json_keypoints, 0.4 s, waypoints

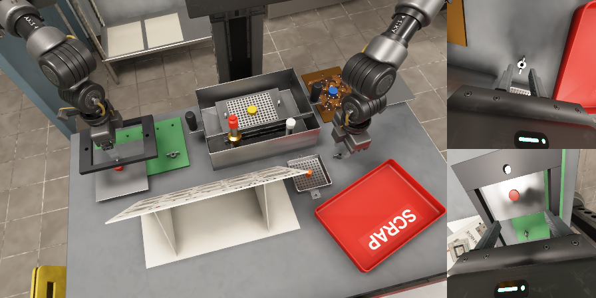R 482 -433 136, 0 0 -100, -100 -6 0, 92. L 583 186 48, 0 0 -100, 99 13 0, 32. Base. Camera 996 -152 865, -51 0 -86, 16 98 -9
{"right": {"points": [481.8, -433.1, 256.5, 537.5, -430.2, 136.5, 426.2, -436.8, 136.5]}, "left": {"points": [583.1, 186.2, 167.8, 608.4, 189.5, 47.7, 557.0, 182.8, 47.9]}, "base": [0.0, 0.0, 0.000]}

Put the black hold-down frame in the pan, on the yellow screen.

{"right": {"points": [447.2, -336.5, 286.5, 511.6, -332.7, 166.2, 381.9, -340.8, 166.7]}, "left": {"points": [581.9, 187.4, 168.2, 607.3, 190.6, 48.1, 555.9, 183.9, 48.3]}, "base": [-0.1, 0.0, 0.000]}
